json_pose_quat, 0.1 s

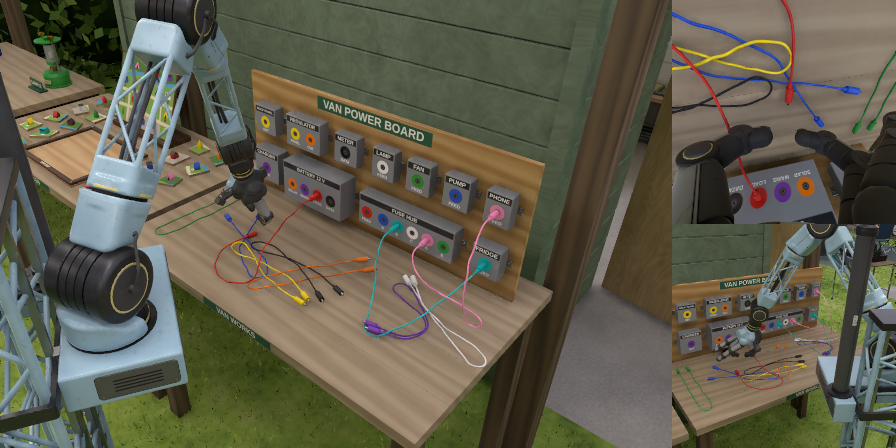R 445 533 94, 21 28 -94, -35 92 19, 26, tips 0 -26 158, 30 124 157, 0 24 160, -30 124 157. Base. Camera 178 -888 985, 29 79 -54, 94 -34 1
{"arm": {"position": [0.445, 0.533, 0.094], "rotation": [0.127, -0.165, 0.970, 0.121], "gripper": 0.026, "thumb": [0.000, -0.026, 0.158], "index": [0.030, 0.124, 0.157], "middle": [0.000, 0.024, 0.160], "ring": [-0.030, 0.124, 0.157]}, "base": [0.000, 0.000, 0.000]}

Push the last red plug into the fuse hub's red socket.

{"arm": {"position": [0.435, 0.542, 0.082], "rotation": [0.138, -0.169, 0.973, 0.074], "gripper": 0.027, "index": [0.030, 0.124, 0.158]}}
